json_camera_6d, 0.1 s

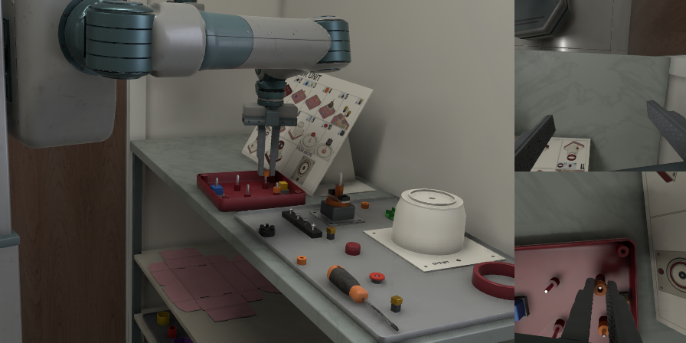R 23 -3 1782, -5 96 28, 99 1 15, 17. L -204 -300 1990, -5 96 28, -59 -26 76, 128. Base. Camera 554, 5 -96 -28
{"right": {"position": [0.023, -0.003, 1.782], "rotation": [-0.139, -0.286, 0.948, 0.989, 0.013, 0.149], "gripper": 0.017}, "left": {"position": [-0.204, -0.300, 1.990], "rotation": [-0.805, 0.124, -0.580, -0.591, -0.257, 0.765], "gripper": 0.128}, "base": [0.000, 0.000, 0.000]}

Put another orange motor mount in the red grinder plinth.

{"right": {"position": [0.022, 0.005, 1.784], "rotation": [-0.139, -0.286, 0.948, 0.989, 0.013, 0.149], "gripper": 0.012}, "left": {"position": [-0.204, -0.300, 1.990], "rotation": [-0.805, 0.125, -0.580, -0.591, -0.258, 0.765], "gripper": 0.128}, "base": [0.000, 0.000, 0.000]}
